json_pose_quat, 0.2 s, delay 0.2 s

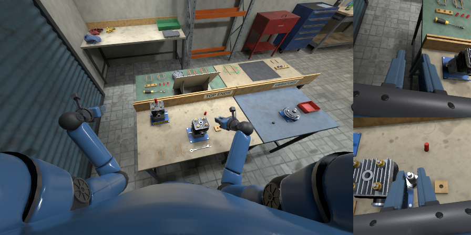R 542 -284 233, 69 27 -67, 36 -93 0, 20. L 521 437 379, 78 12 -62, 16 -99 0, 26. Base. Head 0 56. Camera 101 0 907, 56 0 -83, 0 -100 0
{"right": {"position": [0.542, -0.284, 0.233], "rotation": [0.075, -0.898, -0.167, -0.401], "gripper": 0.020}, "left": {"position": [0.521, 0.437, 0.379], "rotation": [0.033, -0.897, -0.072, -0.436], "gripper": 0.026}, "base": [0.000, 0.000, 0.000], "head": [0.000, 0.977]}

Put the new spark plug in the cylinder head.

{"right": {"position": [0.496, -0.214, 0.266], "rotation": [0.111, -0.880, -0.242, -0.393], "gripper": 0.014}, "head": [-0.001, 0.976]}
